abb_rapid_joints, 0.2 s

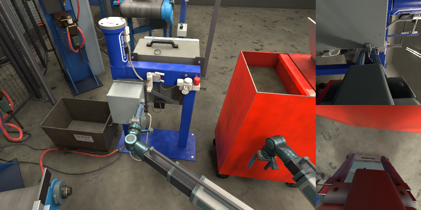R joints -25 4 36 0 -90 25, 449 15 451, 0 0 -100, 0 -100 0, 80. L joints 60 96 116 90 -60 2, 595 702 690, 100 1 1, -1 3 100, 22. Torso joints 200. Camera -144 497 1439, 72 10 -69, 14 -99 -1
T_ROB_R: MoveAbsJ [-24.8,3.6,36.2,0.0,-90.1,24.8], vmax, fine, tool0;
T_ROB_R: g_MoveTo 80.0;
T_ROB_L: MoveAbsJ [59.9,95.7,116.2,90.4,-59.6,1.7], vmax, fine, tool0;
T_ROB_L: g_MoveTo 22.2;
Set_torso [200.2];

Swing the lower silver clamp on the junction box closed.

T_ROB_L: MoveAbsJ [60.6,93.5,113.9,90.4,-60.3,-1.8], vmax, fine, tool0;
